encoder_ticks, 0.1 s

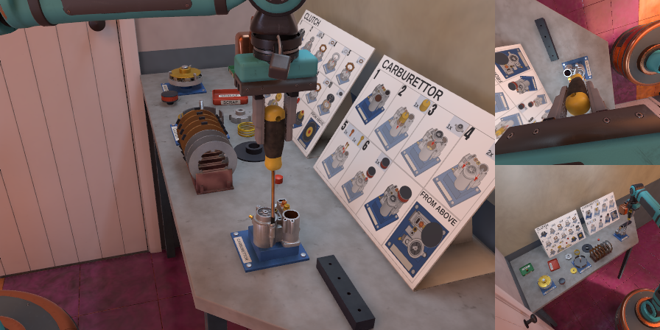R joints 17 8 78 0 94 -108, 705 -196 257, 0 0 -100, -100 -2 0, 33. Camera 527 -830 581, 18 85 -50, 98 -21 0
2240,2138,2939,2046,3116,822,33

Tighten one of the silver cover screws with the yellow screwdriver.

2239,2139,2940,2048,3114,1227,23
